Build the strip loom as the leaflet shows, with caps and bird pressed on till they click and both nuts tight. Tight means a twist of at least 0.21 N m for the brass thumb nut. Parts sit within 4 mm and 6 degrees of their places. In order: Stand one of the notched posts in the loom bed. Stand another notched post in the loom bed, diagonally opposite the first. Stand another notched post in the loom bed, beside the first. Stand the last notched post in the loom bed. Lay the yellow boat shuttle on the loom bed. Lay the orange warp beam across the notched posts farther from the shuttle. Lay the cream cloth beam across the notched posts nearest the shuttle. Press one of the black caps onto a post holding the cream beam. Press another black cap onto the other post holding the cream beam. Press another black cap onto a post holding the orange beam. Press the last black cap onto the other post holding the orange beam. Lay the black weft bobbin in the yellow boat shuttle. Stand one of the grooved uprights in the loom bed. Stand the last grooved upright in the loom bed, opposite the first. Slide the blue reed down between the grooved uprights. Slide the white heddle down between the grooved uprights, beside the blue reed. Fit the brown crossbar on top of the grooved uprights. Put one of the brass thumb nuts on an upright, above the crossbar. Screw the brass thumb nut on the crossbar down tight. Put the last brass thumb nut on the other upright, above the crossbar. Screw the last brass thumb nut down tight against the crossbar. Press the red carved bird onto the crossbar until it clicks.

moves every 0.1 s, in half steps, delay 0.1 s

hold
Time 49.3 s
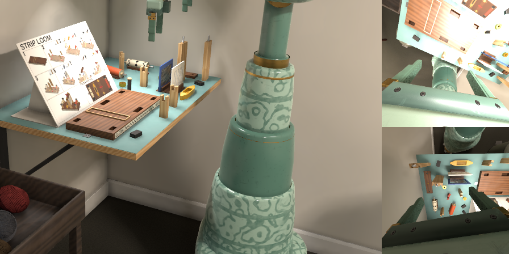C524 R503604785501600500485500401110e574551778 L476612695500600501514499599110e538547658

Le496500493
Le488500481
Le484498474
hold
hold
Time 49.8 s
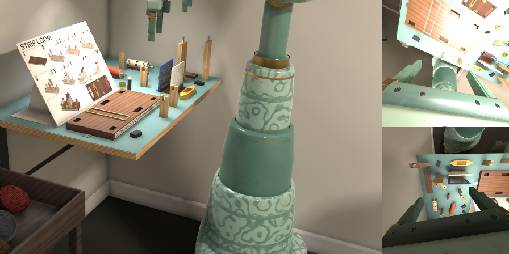C524 R503604785501600500485500401110e574551778 L475612695500600500514500599110e535546655

hold
hold
B499504502
B498513507
B497522513
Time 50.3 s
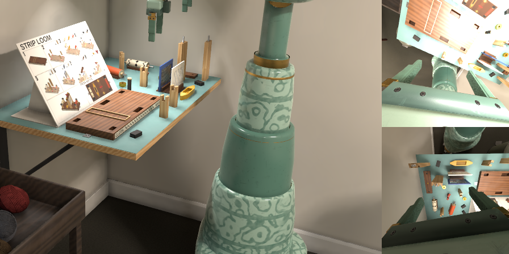C524 R502605784501600499485500401110e574551778 L476612694500600500514500599110e535546653

B496526515
R501496490 B497522512
L501498499
hold
hold
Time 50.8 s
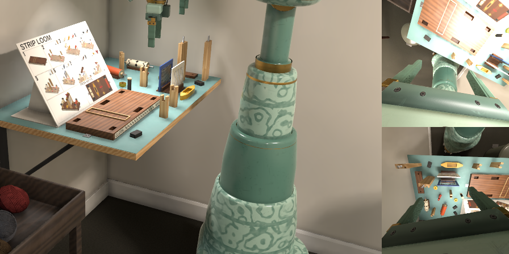C524 R499604769501600500489501401110e571551767 L476612678500600501510499599110e537546641

hold
hold
hold
hold
hold
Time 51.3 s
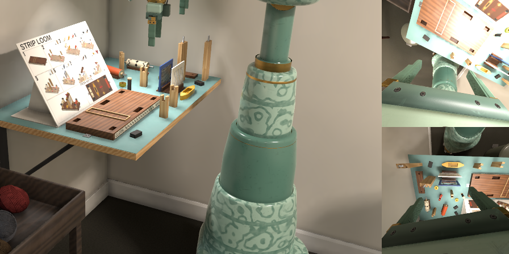C524 R499604771501600500489500401110e571551768 L476612680500600501510499599110e537546642

hold
hold
hold
Le493498487
Le478494468
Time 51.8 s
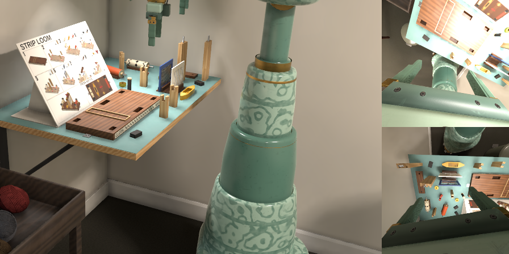C524 R500604772501600500489500401110e571551768 L476612680500600501510499599110e537546642

L499498501e465488453
Le458482452
Le456478453
Le455474457
L501500499e454470462
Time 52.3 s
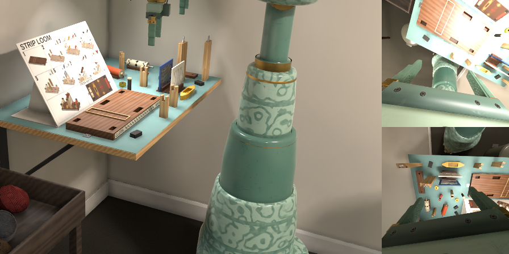C524 R499605772501600500489500401110e571551768 L476612681499600500511500599110e528543632

Le451466467
Le451462473
Le453458480
Le454456484
Le454456490
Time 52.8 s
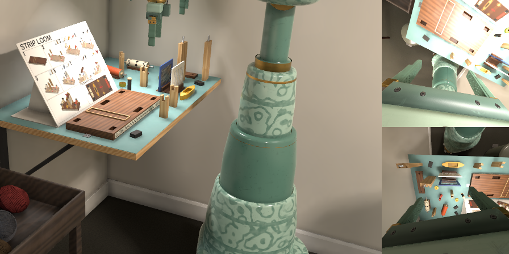C524 R499604772501600500489500401110e571551768 L476612680499600500510500599110e516534624

Le462460494
L501498499
hold
hold
hold
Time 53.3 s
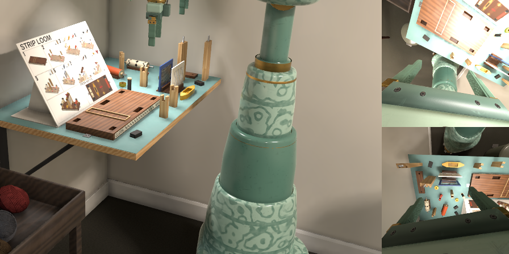C524 R499604772501600500489500401110e571551768 L476611680500600501510499599110e509527622

Re500496514
Re500490535
Re500486550
Re498484548
hold
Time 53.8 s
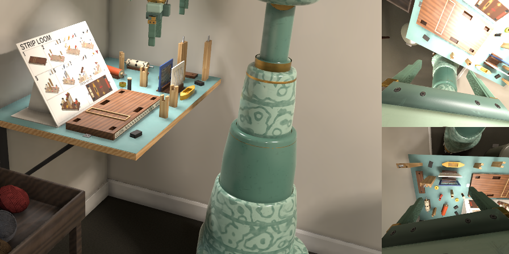C524 R499604772501600500489500401110e571549774 L476612680500600501510499599110e509527623

L500500500
hold
hold
hold
B500500501
B500500510
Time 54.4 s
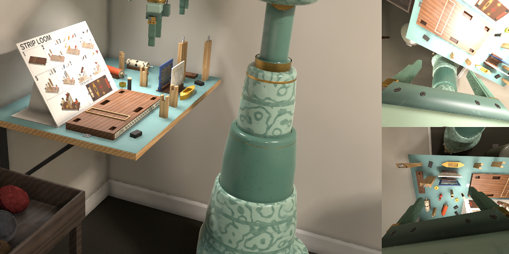C524 R499604772501600500489500401110e571548777 L476612680500600501510499599110e509527623

B501500527
B501499545
B501499558
B501499562
B502500559
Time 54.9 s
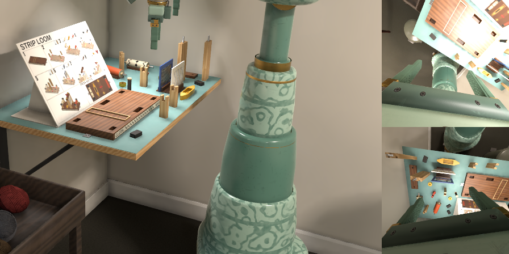C524 R490604762501600500500500400110e560548776 L477612669500600501499499600110e517527615

B502500549
B501500533
hold
hold
hold
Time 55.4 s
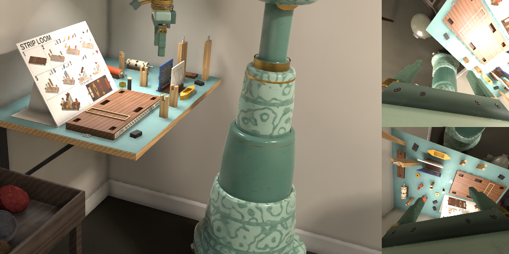C524 R480604748501600500515500401110e547548772 L481612654500600501484499599110e528527607

hold
hold
hold
R500504500 L500504500
R501514501e499512504 L501514501e509524503
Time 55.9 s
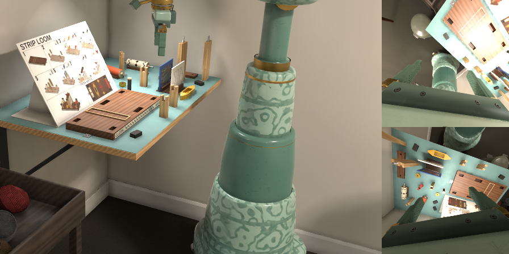C524 R480604748501600500515500401110e548548772 L481612654500600501484499599110e528527607

R501528501e497528506 L501526501e514546502
R500540500e497540506 L503540500e514558502
R500550500e497542506 L499550499e513560507
R500552500e497542506 L499554499e510558510
R500548500e499542504 L500548500e509554505
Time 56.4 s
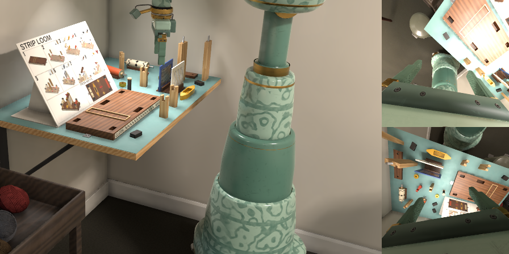C524 R480613749501600500515500401110e547555774 L481620654500600501484499599110e531537609

R500544500e499540504 L501542501e507552504
R501542499e499540504 L501542501e507550504
R501540499e499540504 L500542500e507550504
R500538500e499540504 L500540500e506550503
R500538500e497540506 L500540500e507548501
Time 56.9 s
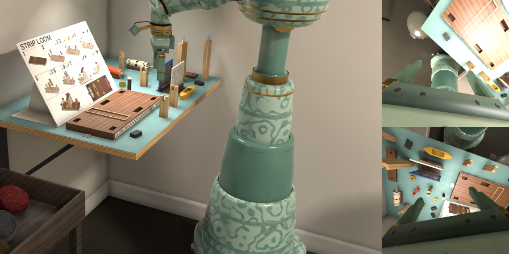C524 R480625748501600500515500401110e547566775 L481632654500600501484499599110e533551610

R500542500e497540506 L501542499e507552504
R500542500e496540507 L500542500e509552505
R501538501e497540509 L501538501e509552503
R500528500e496538510 L500528500e510550498
Re496522510 L501514499e510536501
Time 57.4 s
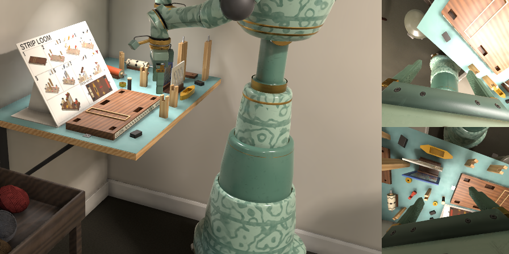C524 R480636749501600500515500401110e546576776 L481643654500600501484499599110e535565611

Le507516504
hold
R503502500
hold
hold
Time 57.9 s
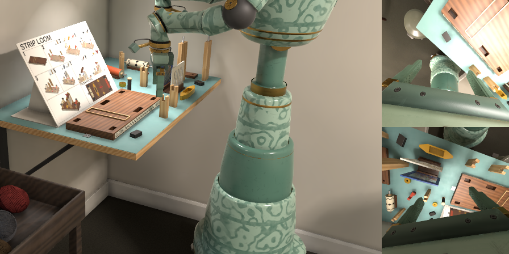C524 R480638749501600500515500401110e545579778 L481645654500600501484499599110e536569611

Re488488522
Re473472546
R500500500e463460559
Re458454556
Re457452551
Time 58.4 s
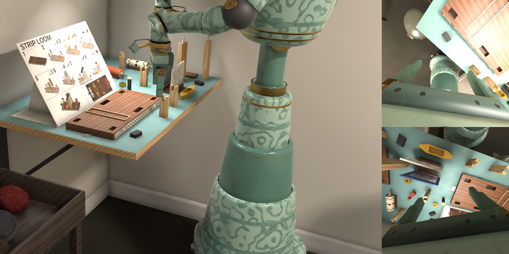C524 R480638748501600501515500401110e541574785 L481645654500600501484499599110e536569611

Re457452542
Re457452537
Re458452529
R501500499e458452524
Re459454519
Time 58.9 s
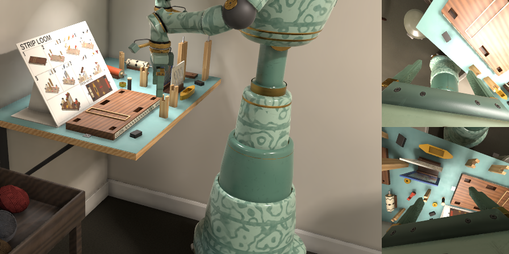C524 R480638749501600501515500401110e530562796 L481645654500600501484499599110e536569611

Re465462514
R501498501
hold
hold
hold
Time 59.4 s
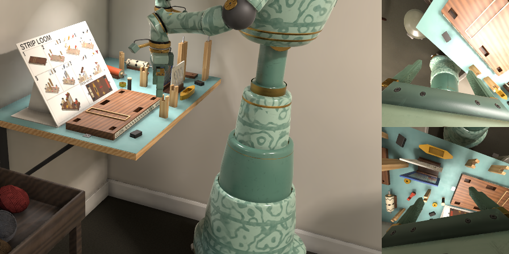C524 R480638749501600500515500401110e523555799 L481645654500600501484499599110e536570611

hold
L500498500
hold
Re499504504 Le500508494
hold
R500498500e497508509 Le500516492
Re497510509 Le498516490
Re497514509 Le498520490
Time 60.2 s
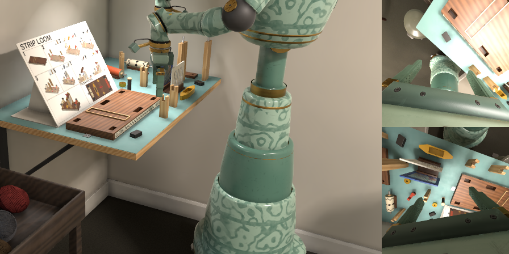C524 R480638749501600500515500401110e523555800 L481645654499600501484499599110e536571610

Re497512509 Le498518490
Re497514509 L500498500e498522490
R501498501e496516510 Le497524489
Re496518510 Le495526487
Re496518510 Le494528489
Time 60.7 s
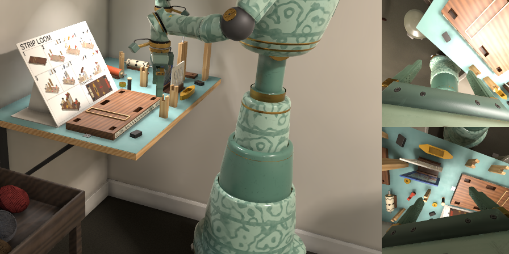C524 R480638749501600500515500401110e522559802 L481645654500600501484499599110e536577607

Re496520510 Le494528489
Re495520511 Le493530487
Re495522511 Le491532486
Re495524511 Le490532488
Re493524510 Le488532489
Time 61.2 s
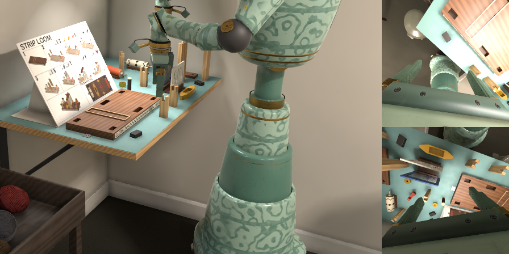C524 R480638749501600500515500401110e521565805 L481645654500600501484499599110e534585604

Re493522510 L500498500e487530488
Re493522510 Le487530488
Re493522510 Le486528489
Re493522510 Le486528489
R501498501e493522507 Le483526489
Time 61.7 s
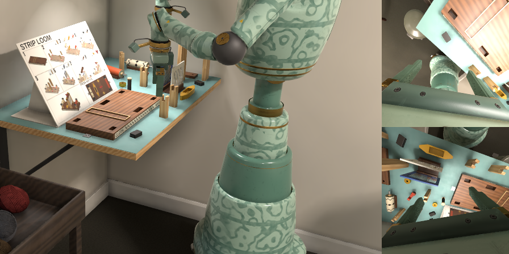C524 R480638748501600500515500401110e519571808 L481645654500600501484499599110e531593601

Re493522507 L500500500500500500500e483526489
Re493522507 Le481524488
Re492524506 Le480524489
R500500500e492524506 Le478522488
Re492524506 Le477520486
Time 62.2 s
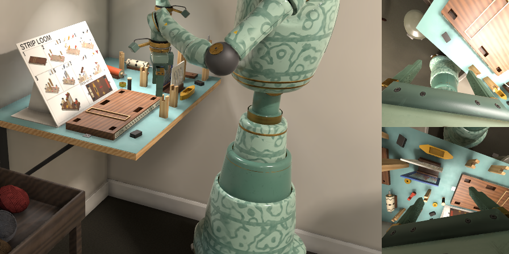C524 R480637749501600500515500401110e518576810 L481645654499600501484499599110e526600598

Re490522507 Le477518486
Re490522505 L500500500e476518488
Re490522505 L500500500e476516488
R501502501e490524505 Le476514488
Re490522505 Le476512488
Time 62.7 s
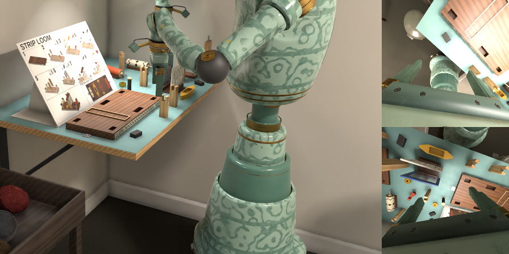C524 R480637748501600500515500401110e515582811 L481645654500600501484499599110e520605594

Re490522505 Le474512489
Re489524503 L500500500e473510488
Re489524503 Le473510488
Re489524503 Le474510489
R503500500500498500500e487522502 Le474508489
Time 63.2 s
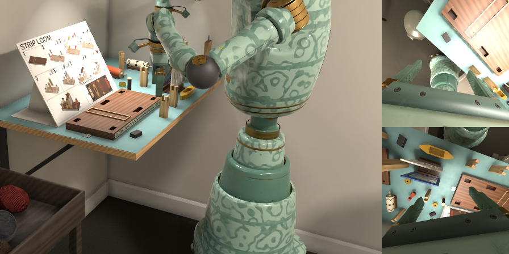C524 R480638749501600500514500401110e513588813 L481645654500600501484499599110e514608591

Re487522502 Le476506491
Re489520500 Le480506492
R500502500e490516502 Le483504495
Re492514500 L500502500e486504495
Re492512500 Le487504496
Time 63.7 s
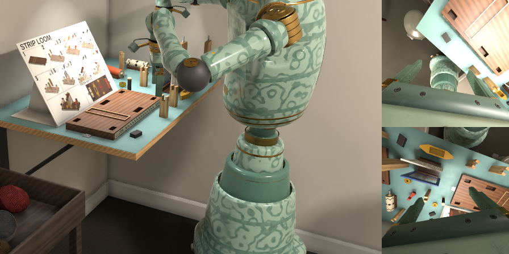C524 R480638749501600500515500401110e510594813 L481645654500600501484499599110e508609589

Re493510499 Le489504497
Re494510500 Le491504497
hold
R501502501e496506499 Le494502497
hold
